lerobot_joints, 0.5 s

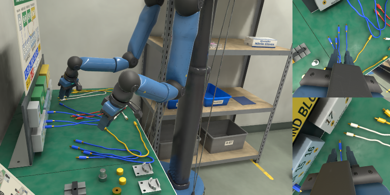R joints -16 16 82 -22 -86 62, 583 -159 66, 29 -31 -91, -73 -69 0, 32. L joints 35 -2 118 28 -107 -66, 424 335 145, 34 -31 -89, -67 -74 0, 24. Torso joints 737. Base. Camera 528 1146 613, -29 -87 -39, -96 28 7
{"right_j1.pos": -15.9, "right_j2.pos": 15.9, "right_j3.pos": 81.7, "right_j4.pos": -22.1, "right_j5.pos": -85.7, "right_j6.pos": 61.8, "right_grip.pos": 34, "left_j1.pos": 35.0, "left_j2.pos": -1.8, "left_j3.pos": 117.7, "left_j4.pos": 27.9, "left_j5.pos": -107.4, "left_j6.pos": -66.4, "left_grip.pos": 26, "t1.pos": 737.4, "forward.pos": 0.0, "left.pos": 0.0, "turn_left.pos": 0.0}

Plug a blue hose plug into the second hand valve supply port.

{"right_j1.pos": -17.0, "right_j2.pos": 18.7, "right_j3.pos": 76.7, "right_j4.pos": -23.1, "right_j5.pos": -85.5, "right_j6.pos": 67.3, "right_grip.pos": 37, "left_j1.pos": 35.0, "left_j2.pos": -1.7, "left_j3.pos": 117.6, "left_j4.pos": 27.9, "left_j5.pos": -107.4, "left_j6.pos": -66.5, "left_grip.pos": 26, "t1.pos": 737.4, "forward.pos": -0.1, "left.pos": 0.0, "turn_left.pos": 0.0}
